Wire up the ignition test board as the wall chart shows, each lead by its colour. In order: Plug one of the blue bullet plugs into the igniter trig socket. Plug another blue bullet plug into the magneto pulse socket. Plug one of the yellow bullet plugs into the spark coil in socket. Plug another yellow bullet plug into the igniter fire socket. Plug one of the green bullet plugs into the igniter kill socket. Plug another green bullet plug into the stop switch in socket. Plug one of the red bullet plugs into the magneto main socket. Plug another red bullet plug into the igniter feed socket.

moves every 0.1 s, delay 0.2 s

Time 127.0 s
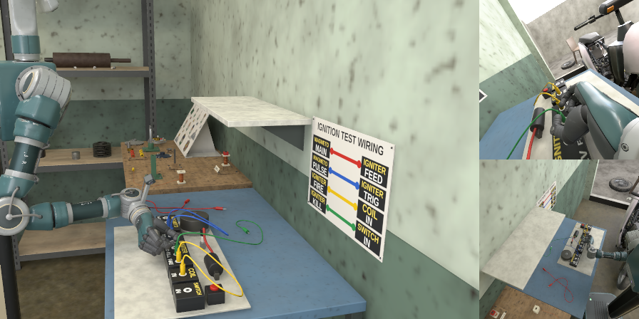C514 R456621522588541477479490403006t518532606i518562607m507544573r490540565l479539558e348602518

R496476508487492510500m500500501e502491483
R501477510488491511500e506493485
R503478510488491511500e510495486
R506481511488491511500e513497487
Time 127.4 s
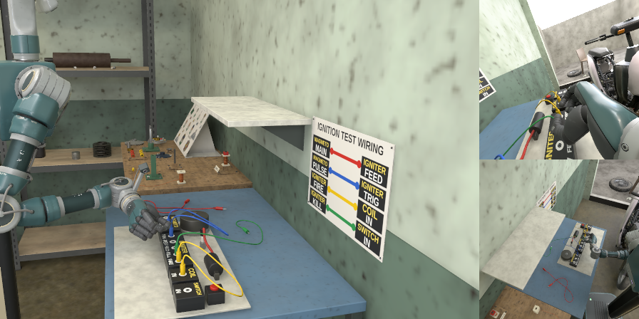C514 R453612525584549478492471405007t517531606i518563608m506544574r490540566l479539560e348599511

R508484512488491511500e517497489
R510486514489491512500e519498490
R511488515489491512500e521498492
R513491515489491512500e523499493
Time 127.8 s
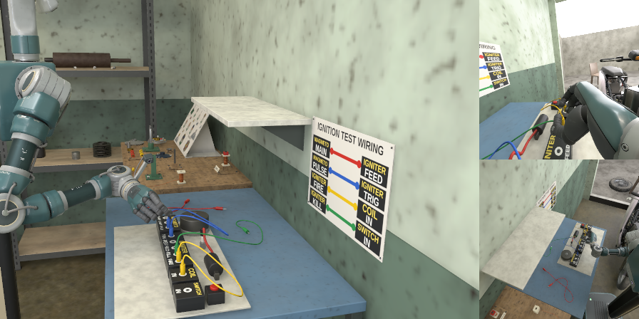C514 R455604530578558479510454412007t517531606i518563608m506544574r490540566l479539560e355598507

R514493516489491512500e524499494
R515495517489490511500e525499495
R516497517490490512500e525499496
R517499517490490512500e527499498
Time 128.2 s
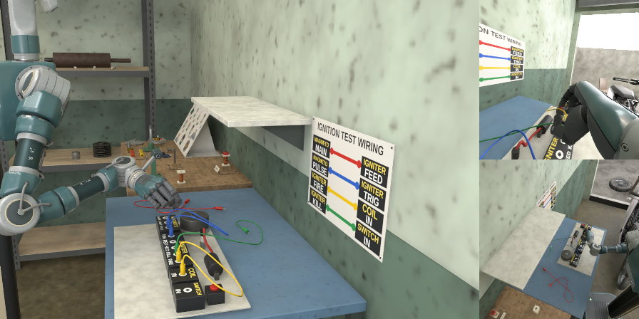C514 R460601536570567478530443424007t517531606i518563608m506544574r490540566l479539560e366597505

R518500519490490512500e528499499
R518502520490490512500
R519503520490489512500
R519505520490489512500
